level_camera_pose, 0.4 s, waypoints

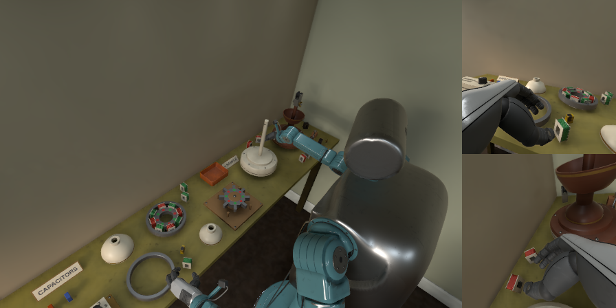R 249 895 1171, -76 60 23, 50 34 79, 39, tips 15 20 124, 21 74 126, 4 74 125. L -82 893 401, -3 63 78, 98 18 -10, 40, tips 15 -19 124, 21 -74 125, 4 -74 125. Base. Camera 1733, 5 65 75, 100 -8 0
R562724543424560523550534579039t500500500i500500500m500500500 L479723350497563578598518490040t500500500i500500500m500500500 B500500500

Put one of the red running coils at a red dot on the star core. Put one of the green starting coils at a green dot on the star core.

R548735547424560523550534579040t500501500 L479735365498564577598517488041t499500500i500500501
